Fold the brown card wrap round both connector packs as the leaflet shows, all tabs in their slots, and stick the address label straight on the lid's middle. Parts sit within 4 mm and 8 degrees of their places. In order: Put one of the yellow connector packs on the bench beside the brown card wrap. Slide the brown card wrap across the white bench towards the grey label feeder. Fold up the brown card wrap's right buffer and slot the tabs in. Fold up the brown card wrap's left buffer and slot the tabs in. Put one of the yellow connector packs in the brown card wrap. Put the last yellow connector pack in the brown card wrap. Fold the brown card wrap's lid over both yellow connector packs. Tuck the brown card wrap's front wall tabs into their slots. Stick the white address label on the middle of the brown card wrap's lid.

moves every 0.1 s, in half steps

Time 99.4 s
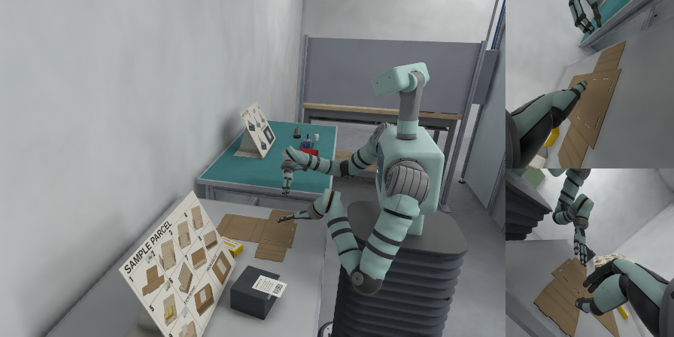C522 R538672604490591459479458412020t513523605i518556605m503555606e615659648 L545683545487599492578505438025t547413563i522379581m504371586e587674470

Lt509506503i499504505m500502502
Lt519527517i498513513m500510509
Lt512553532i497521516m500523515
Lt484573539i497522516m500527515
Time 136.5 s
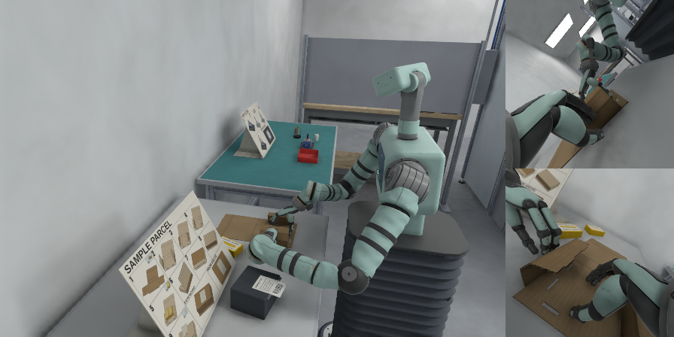C522 R530689556488594467403495523049t514509605i518569606m504571605e607671618 L520686530513583555481556419019t513477604i518445605m503446605e569658452

R502516499503500500500 L505484519516500495500m500494502
R502516496510502497500e487494500 L507488525510500497500
R502516496518502494500e472488496 L509494531i500497500
R501516494522502493500e475490484 L506498528
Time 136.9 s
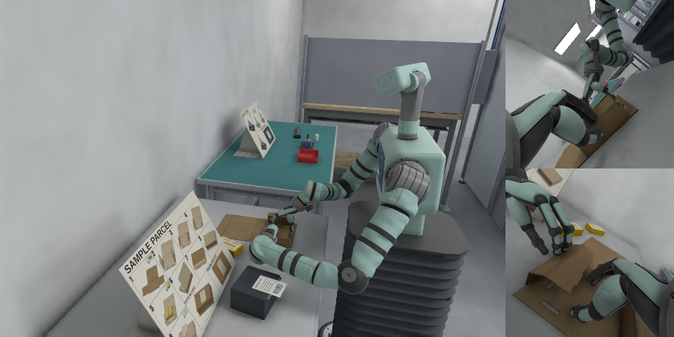C522 R530689556490596474403496523049t514509605i518569606m504571605e603669617 L522683536514578561482563424020t513477604i518445605m503442606e570660455

R499514496526502495500e481496472 L506500521496500501500m500498501
R500514497526502495500e486498468 L503500513i501500500
R502512496524500495500t499500500e488498474 L502500509496500501500i500501500m500501500
R501512494518486497500 Lm500502500
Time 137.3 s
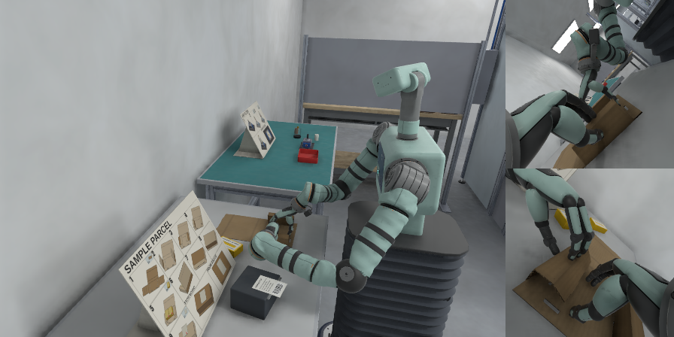C522 R530689555495600492403497522049t514509605i518569606m503571605e599668610 L522684539514579559482561423022t513477604i518444605m503440607e569660456

R500510493513470500500 L501502502m500503499
R501508492510464500500
R501508492508464501500 Lm500504499
R502508493505466504500t498499500i500501500 L501498502m500504499
